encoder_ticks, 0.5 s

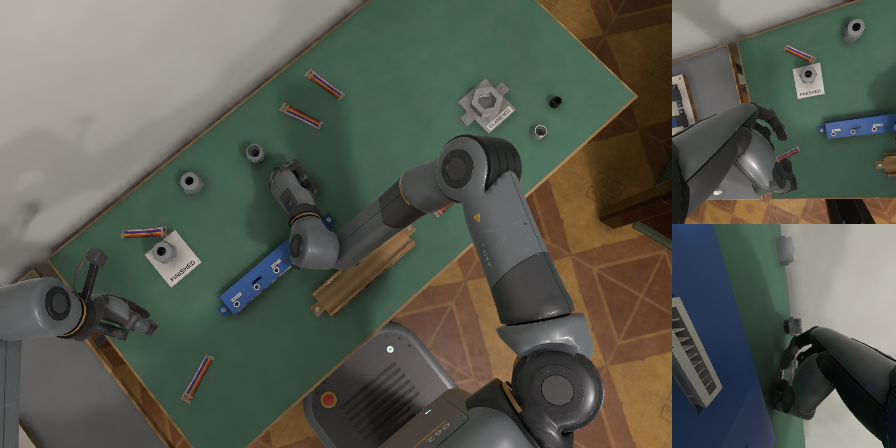R joints 80 43 -124 102 13 -78 92, 601 -180 6, 31 -64 -71, 95 26 18, 8, tips 17 28 108, 25 61 109, 6 44 71, -13 40 62. L joints 77 70 -77 83 -74 92 -121, 504 196 196, -67 -35 -66, -55 -37 75, 16, tips 17 -24 107, 26 -68 109, 6 -44 75, -13 -41 66. Torso joints 624. Camera 317 -59 1057, 14 -11 -98, -62 -78 -1
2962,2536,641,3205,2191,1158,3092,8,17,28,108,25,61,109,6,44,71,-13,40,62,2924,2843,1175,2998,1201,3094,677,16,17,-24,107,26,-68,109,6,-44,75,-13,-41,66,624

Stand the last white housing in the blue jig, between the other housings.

2973,2537,633,3213,2198,1157,3096,0,18,31,106,25,56,107,6,44,66,-13,41,59,2873,2843,1164,2959,1230,3070,712,16,17,-24,107,26,-68,108,6,-44,74,-13,-41,67,628
